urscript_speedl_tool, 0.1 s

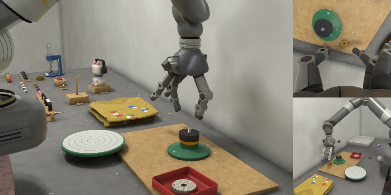R 118 339 1058, -1 100 0, -63 -1 78, 65, tips 0 -45 176, 30 123 159, 0 43 178, -30 124 157. Camera 453, 0 28 96, 100 1 0

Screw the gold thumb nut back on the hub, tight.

speedl(in_tool([-0.022, 0.018, 0.114, -0.01, 0.04, -1.15]), a=5)
rq_move(145)
set_thumb([0.000, 0.000, 0.000])
set_index([0.000, 0.000, 0.000])
set_middle([0.000, 0.000, 0.000])
set_ring([0.000, 0.000, 0.000])
